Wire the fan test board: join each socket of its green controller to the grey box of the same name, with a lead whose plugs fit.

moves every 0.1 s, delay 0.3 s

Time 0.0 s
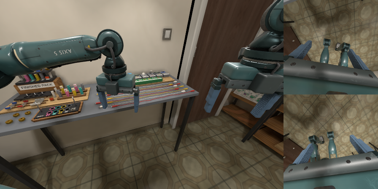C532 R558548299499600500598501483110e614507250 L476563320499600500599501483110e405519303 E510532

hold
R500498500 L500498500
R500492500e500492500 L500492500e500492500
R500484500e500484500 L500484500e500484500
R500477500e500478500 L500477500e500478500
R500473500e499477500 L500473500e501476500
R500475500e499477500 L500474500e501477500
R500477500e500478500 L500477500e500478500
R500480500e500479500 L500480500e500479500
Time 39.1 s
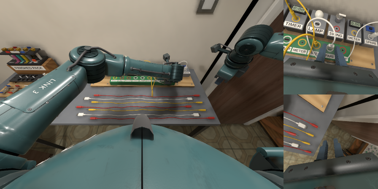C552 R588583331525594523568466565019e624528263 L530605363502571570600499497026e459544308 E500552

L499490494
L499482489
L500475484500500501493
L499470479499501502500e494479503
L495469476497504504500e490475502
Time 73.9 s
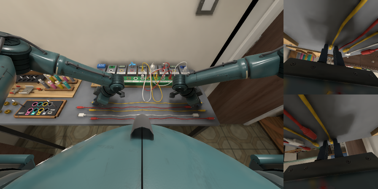C552 R577616323571571499502500600016e594534299 L431617325429571501499500400012e412534306 E500552

L500502501500500500500
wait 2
R499497502 L501498501
R498492504501501502500 L505493502501498498500
R495481509505506506500 L513484503505494495500
R493473515510510510500 L522478505510490490500
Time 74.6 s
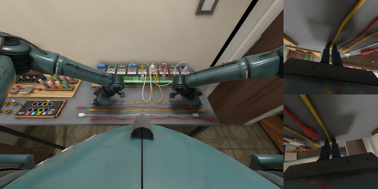C552 R577616322571571498502500600008e594534299 L431617325430571501499500400008e412534306 E500552

R491469522514514513500 L529475507514487487500e495484497
R491469525516516515500 L532476507515485484500e494484496
R491470527518517517500 L533476507516484483500e495485496
R490472528518518517500 L533477507516483483500
R489474529518518517500 L533480507516483483500
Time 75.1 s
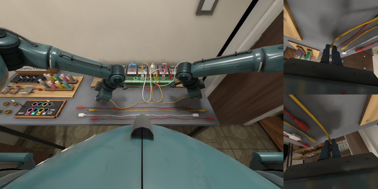C552 R574605330559581500519486597008e600527294 L441608327441581502515514402008e410528305 E500552

R488476529517517517500 L534485507516483483500
R488476529518517517500e507492492 L535491507517484483500
R489477529518517517500 L536494506517484483500
R488482529518517517500 L536497505517483483500
R487488531518517517500 L536497505516483483500
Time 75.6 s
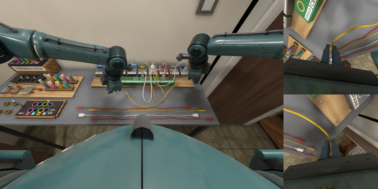C552 R568591344534593514554469578008e605523289 L458598330466593514550530419008e408525304 E500552

R487493531517517517500 L536497505516483483500
R487495531517517517500 L535497504517483483500e511503505
R487496531518517517500 L535497504517484483500
R486497531518517517500 L535497504517484483500
R486498530518517517500 L536497503517483482500
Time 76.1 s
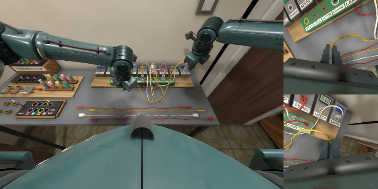C552 R562583360513592536584470546008e607525288 L477596333487593535580530448008e412527306 E500552

R486498529518516517500e497508504 L535498502517483482500
R487501527517516516500 L535499502516483483500
R488505523515514514500 L533499502515485484500
R492515515510509510500 L525500501512488488500
R496524507505504505500 L515500501508493493500
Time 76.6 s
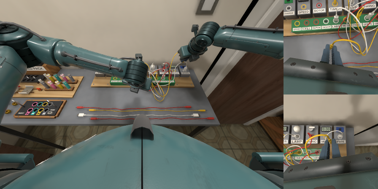C552 R555581376503579561599489510008e606530290 L495594334500580560597513482009e424533310 E500552

R499530502502502502500 L506500500503497497500
R500531500 L501500500
R500526500
R500518500e497505502 L500500500500500500500
R500509500
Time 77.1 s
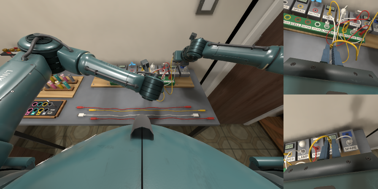C552 R552592382502571571600500497008e604538292 L505594335502571571600500498009e432537311 E500552

hold
R500501499
hold
hold
R500500500
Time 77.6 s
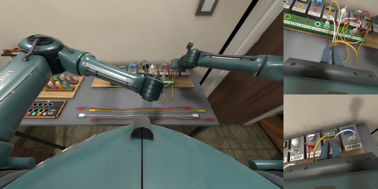C552 R552599382502571571600500497008e603541292 L505595335502571571600499498009e432538311 E500552

R499502501
R499504502
R499505502
R499506501499500500500
R500508500
R500509499
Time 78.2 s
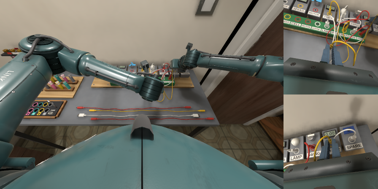C552 R552600382502571571600500497008e603541293 L505595335502571571600499498008e432538311 E500552

R500510499
R500512498
R500514498
R500516498
R500514498
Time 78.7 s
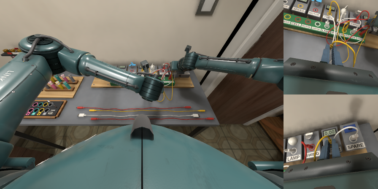C552 R552604382502571571600500497008e602544293 L505595335502571571600499498008e432538311 E500552

R500514498
hold
hold
R500511498
R500507498
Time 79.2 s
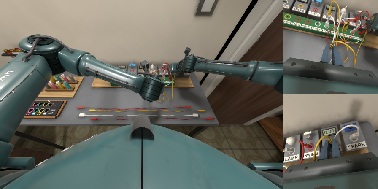C552 R552605383502569572600500497008e602545293 L505595335502571571600499498008e432538312 E500552

R500504499
R500500499498500500510
hold
R500499500
hold
R500498500
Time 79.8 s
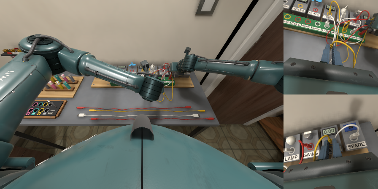C552 R552605382502571571600500497018e602544293 L505595335502571571600500498008e432538311 E500552

R500495498
R500490494
R500482489e509488494
R500475484e511484492 L500500500e501499500
R500470477499499499500 L500496504e500495501
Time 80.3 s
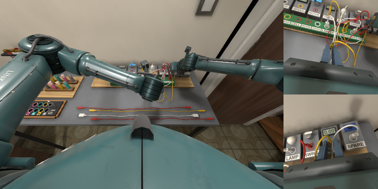C552 R552603381502571570600500497018e603543292 L505595335502571571600499498008e432538311 E500552

R502469469497497497500e509490492 L501491509e500492500
R506478459492493493500e510497491 L503482520e498489500
R510486452488488489500 L505473531e498485499
R514493447485485486500e518474478 L506472540e500485499
R516496445483483484500 L506479544e504492500
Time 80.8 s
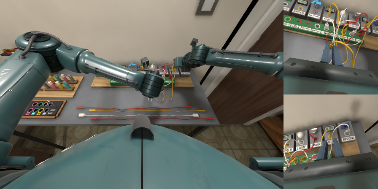C552 R553589367502575567600495502018e610537286 L505591339502571571600500498008e432535311 E500552

R515495445482483483500 L506489544e508498501
R515498444482483482500 L506501540e509504501
R515498445482483482500 L505515527e509510501
R515497446482483483500 L502526512
R514496449483484484500 L501532502
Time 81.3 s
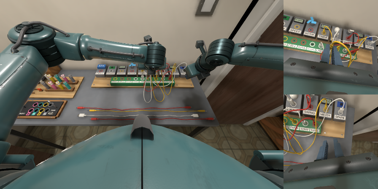C552 R560587339509589545590474535018e618527275 L508583360502571571600500498008e434532311 E500552

R513497455485486486500 L500532500
R509499470489490490500 L500528500e503514500
R504500485494495494500 L500522500e504508500
R501500495 L500512500e503506500
Le501502500
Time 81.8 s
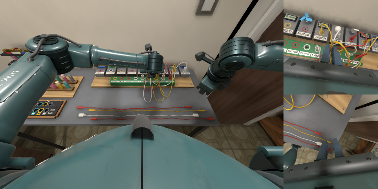C552 R566584315523594525569466564018e621525270 L509596364502571571600500498008e436539311 E500552

hold
R500501500
hold
hold
L500502499
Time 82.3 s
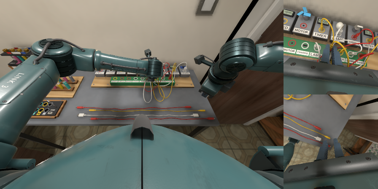C552 R566584314525594523568466565018e620524270 L509600364502571571600500498008e437540311 E500552

L500505499
L500507499
L501507500
L501509500
L500510499
L500511499
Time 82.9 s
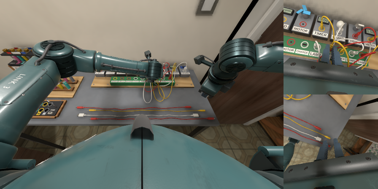C552 R566584314525594523568466565018e620524270 L509602363502571571600500498008e437542311 E500552

L500513499
L500515498
L500517498
L500517498
L500517498
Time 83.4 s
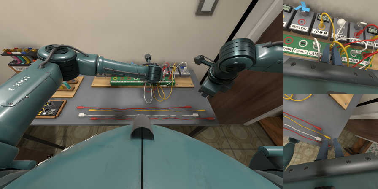C552 R566584314525594523568466565018e620524271 L509605364502569572600500498008e438545311 E500552

hold
hold
L500511499
L500505499
L500502499
L500500499497500500510
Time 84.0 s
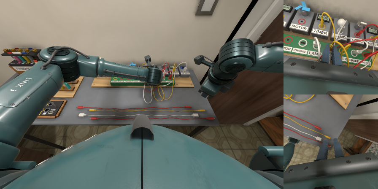C552 R566584314525594523568466565018e621524271 L509605364502568574600500498008e438545311 E500552

L500499499498500500505
hold
L500499500500500500500
hold
L500499502e501497500
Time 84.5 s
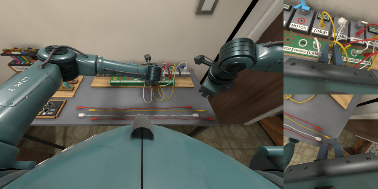C552 R566584314525594523568466565018e620524270 L509605363502571571600499498013e437544311 E500552

L501499505e501497500
L501499505e501498500
L500500503e500500500
Le499499500
hold
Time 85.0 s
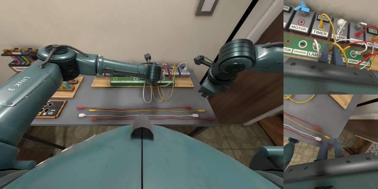C552 R566585314525594523568466565018e620524270 L509605364502571571600499498013e438544311 E500552

L500500500
L500500500500500500486
hold
hold
hold
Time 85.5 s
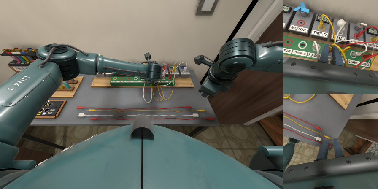C552 R566584314525594523568466565018e620524270 L509604365502570571600499498010e438544311 E500552

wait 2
L501504500
L501507499
L501512499
L501517498
L500521498
L500525498
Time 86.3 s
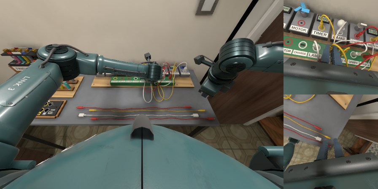C552 R566584314525594523568466565018e621524270 L509605365502570572600499498008e438544311 E500552

L500524497
L500524497
hold
hold
L500520497
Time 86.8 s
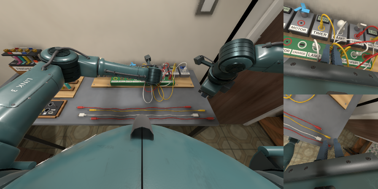C552 R566584314525594524568466565018e621525271 L509606366502567574600499498009e438546312 E500552

L500516498
L500510498e499498500
L500503499e501494501
L500500499
L500499499497500500510
L500498499
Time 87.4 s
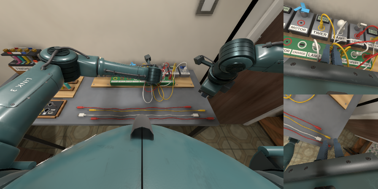C552 R566584314525594523568466565018e620524270 L509605365502568573600499498008e438544311 E500552

L500496498
L500491494
L500484489
L499476484
L498472481
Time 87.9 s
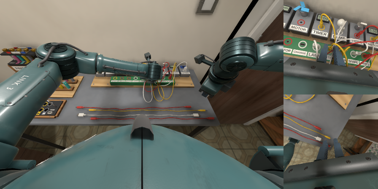C552 R566584314525594523568466565018e620524270 L509604364502571571600499498018e437542311 E500552

L494472476497504504500
L487475473492508508500e484474498
L473485473488512513500
L461494476485515516500
L454500478483517518500
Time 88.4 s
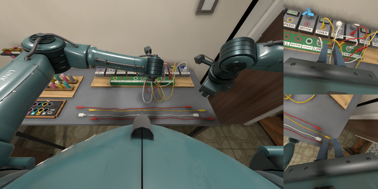C552 R566584314525594523568466565018e620524270 L507591354502573569600502494018e432533311 E500552

L451502479482517518500
R499501500499499500500 L451503479482517518500e469486489
R497501500498498499500 L450503479482518519500
R492504501495495495500 L451502479482518519500
R486507501491492491500 L451503479482517518500
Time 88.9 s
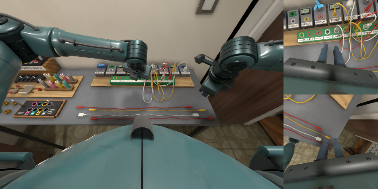C552 R566584314525594523568466565018e620524270 L486588342495588547590524464018e414525306 E500552

R481508502488489488500 L451502481482517518500
R478509502487487487500 L451502481482517518500
R479511502486486487500 L452501480482517518500e485493490
R481513502486486487500 L453502480483517518500e486493490
R486516502486486487500 L455505482483517518500
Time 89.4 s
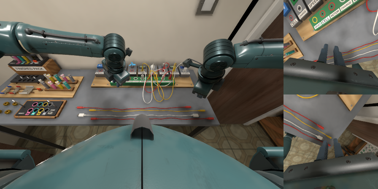C552 R560587315535593514554468578018e608522285 L461589332476594523563533430018e402522300 E500552

R490520501486486486500e465506525 L458512483483517518500
R494523501486486486500e466510522 L462521485483517518500
R494524502487486487500e467511519 L466529486483517518500
R495524502487486487500 L469533488483517518500
R495522502488487488500 L472531489485516516500
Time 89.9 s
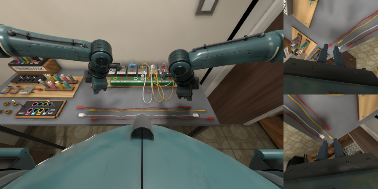C552 R552595316554584502526481595018e589524300 L438593322451587506528522407018e397522297 E500552

R496516501491490491500 L480522492489511512500
R498510500494494494500 L488513495494506507500
R499505500
L499502500
L500500500500500500500
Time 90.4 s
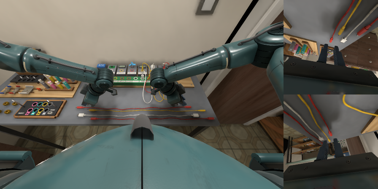C552 R550605316570571499503499600018e576531307 L424607317430572501500501400018e400529300 E500552

L500500500
R501501500 L499501500
R508505500500499500500 L493505501
R515510500 L485511501
R520515500 L480516501500499500500
R522517500500500501500 L479518501
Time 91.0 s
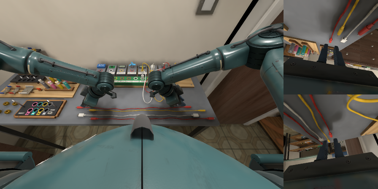C552 R550606317571571499502500600018e576531307 L423608316429571501498500400018e400529300 E500552

R517517500 L484517500500499500500
R510514500 L491514500e498505499
R504510500 L497509500e501502501
R502507501 L499505500e501500501
L500503500
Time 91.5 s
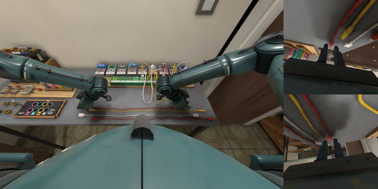C552 R559614316570571499501500600018e582535305 L414616317429571500500500400018e395533298 E500552

R500502500
hold
R500502500500500500481 L500503500500500499481
hold
hold
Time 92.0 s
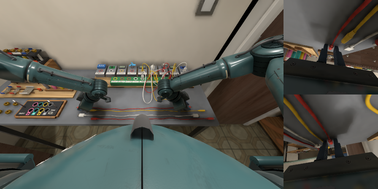C552 R560617317571571499501500600018e582536305 L413618317429570500500500400018e396534298 E500552

hold
hold
hold
hold
hold
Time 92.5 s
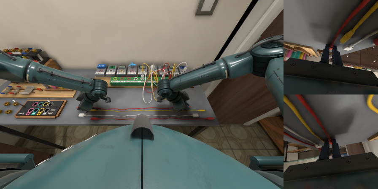C552 R560617317571571499501500600010e582536305 L413618317429570500500500400010e396534298 E500552

R498498502 L501498503
R495492503501501502500 L502492504501499498500
R485484504505504506500 L503481510505495494500
R474478506508508511500 L505472516510490490500
R466476508511511515500 L505468522514486486500
R462476510513513517500 L504467526516484484500
R460477510513514518500e502486498 L505468530517483483500
R460478511513514519500 L506471532517483482500e486489484
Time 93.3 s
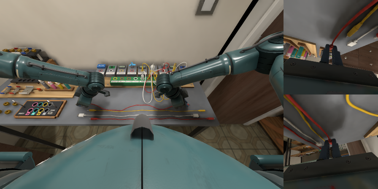C552 R552610319563578500509493599010e583532304 L415609322437577501510509401010e390528293 E500552

R459482511513514519500 L506474533517483482500
R459486510514514519500 L507475534518483483500
R458492510514513519500 L507477533517482483500
R458495510514513519500 L507478534517483483500
R457497509513514519500 L507482535518483482500
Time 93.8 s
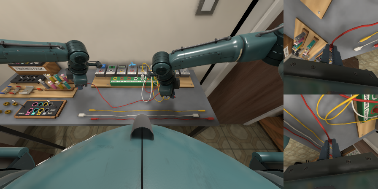C552 R532599324535593509538477590010e582527304 L418594338462592511545528415010e382523285 E500552

R457497509514514519500 L507488536518483482500
R457498508514513519500e487505505 L507493536517483483500e498504498
R458498508514513519500 L507496537517483483500e500505501
R458497508513514519500 L508497538518483483500e500506501
R458497508513514519500 L508498537518483482500
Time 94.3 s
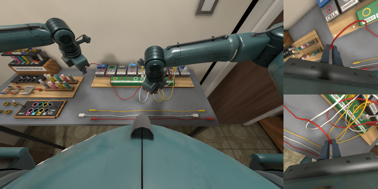C552 R510596329508596528567474570010e578530306 L422585356486594532577531445010e380525283 E500552

R458498508514514519500 L508498536518483482500
R458499507514514519500 L507498535517483483500
R459499506514513518500e471516505 L507502532516485484500e502508504
R461499506513512517500e471516503 L507506528514487486500e505512507
R471499505509509513500e476514501 L504517518509491491500
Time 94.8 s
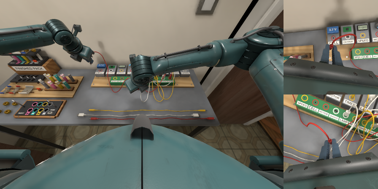C552 R488595333488585551588485545010e567536309 L425583375500582557597515480010e381529285 E500552

R482500503506506509500e485511500 L502527508504496496500
Re494503500 L501531502
R498501500501501501500 L501532500
L500528500
L500521500
